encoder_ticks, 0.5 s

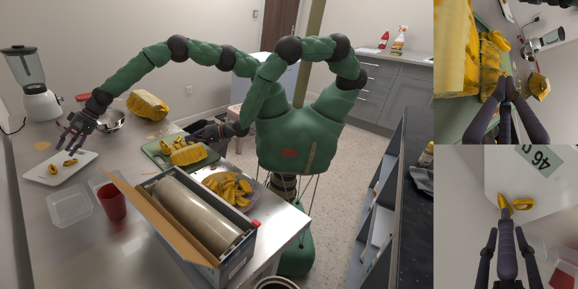R joints 71 47 1 58 52 23 12, 372 -932 890, 55 -47 -68, -52 45 -73, 42. L joints -69 65 33 83 159 55 90, 170 -507 851, 0 -96 -28, 0 -28 96, 2. Torso joints 199. Camera 1059 -299 1381, -85 -7 -53, -9 100 2
2861,2579,2056,2709,2644,2309,2190,42,1264,2793,2418,2991,3859,2673,3067,2,199

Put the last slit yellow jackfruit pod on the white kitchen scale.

2928,2422,2135,2853,2729,2512,1872,42,1264,2793,2418,2990,3860,2672,3067,0,199
